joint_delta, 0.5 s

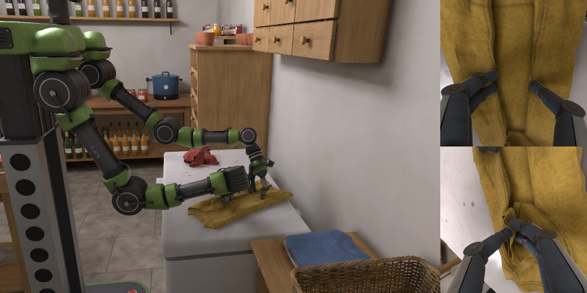R joints 6 20 86 73 -110 85, 579 -101 897, 8 52 -85, 34 -82 -46, 0, tips 0 -7 145, 12 2 147, -12 4 147. L joints -17 46 48 31 -69 123, 729 -29 871, 3 2 -100, 36 -93 -1, 50, tips 0 34 145, 12 -33 146, -12 -33 147. Torso joints 597. Base. Camera 392 -1189 1484, 14 94 -32, 99 -15 1

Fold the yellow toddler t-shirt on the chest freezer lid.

R518520465513488488501t500528483i500477487m500476486 L500500499500500500501t500501500i500500500m500499500 B500500500
